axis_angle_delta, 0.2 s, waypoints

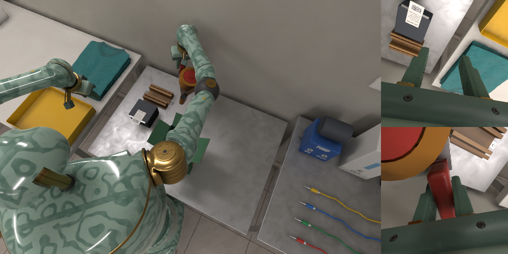R 592 -430 969, 8 17 -98, 10 98 18, 22. L 476 -11 1086, 16 -12 -98, 54 84 -1, 44. Base. Camera -133 -260 1887, 39 -11 -91, -32 -95 -2

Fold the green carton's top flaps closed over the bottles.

right position: 1.2 1.9 2.6; rotation: -0.05 -0.14 0.99 13.7; gripper: 0.0
left position: -0.1 0.0 0.0; rotation: -0.91 0.41 -0.09 0.1
base: 0.0 0.0 0.0
